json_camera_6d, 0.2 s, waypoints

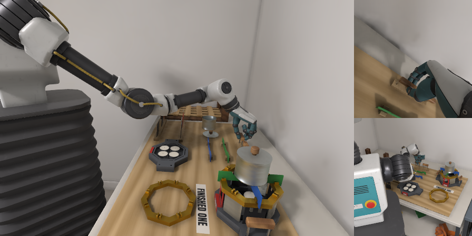R 271 74 727, 2 94 34, 100 1 -9, 10, tips 15 33 124, 24 59 125, 6 58 126, -10 40 65, -21 39 59. Base. Camera 391, 1 -94 -35
{"arm": {"position": [0.271, 0.074, 0.727], "rotation": [0.086, -0.344, 0.935, 0.996, 0.009, -0.088], "gripper": 0.010, "thumb": [0.015, 0.033, 0.124], "index": [0.024, 0.059, 0.125], "middle": [0.006, 0.058, 0.126], "ring": [-0.010, 0.040, 0.065], "little": [-0.021, 0.039, 0.059]}, "base": [0.000, 0.000, 0.000]}

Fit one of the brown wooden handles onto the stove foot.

{"arm": {"position": [0.271, 0.065, 0.723], "rotation": [0.086, -0.344, 0.935, 0.996, 0.009, -0.088], "gripper": 0.000, "thumb": [0.017, 0.054, 0.117], "index": [0.022, 0.049, 0.122], "middle": [0.005, 0.047, 0.121], "ring": [-0.010, 0.040, 0.063], "little": [-0.021, 0.039, 0.056]}, "base": [0.000, 0.000, 0.000]}
